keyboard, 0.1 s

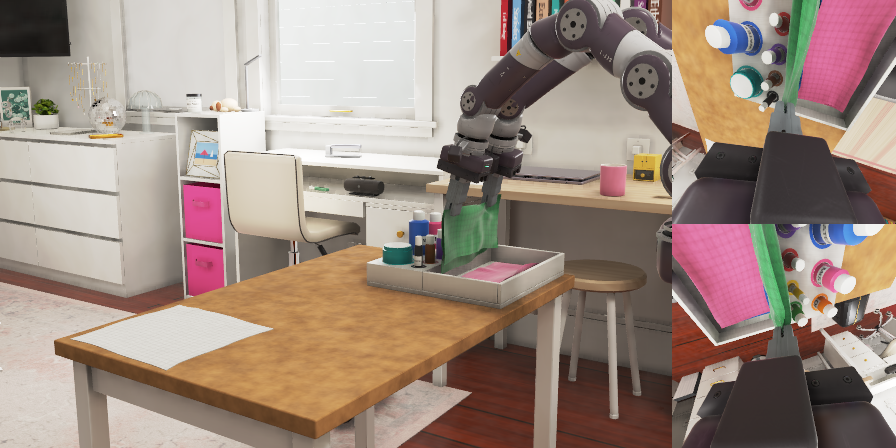R 332 298 1797, -10 95 28, -80 -25 55, 2. L 234 294 1663, -21 96 16, 77 27 -58, 3. Base. Camera 465, 0 19 98, 100 2 0

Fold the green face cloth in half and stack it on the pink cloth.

R> x2 L> z3
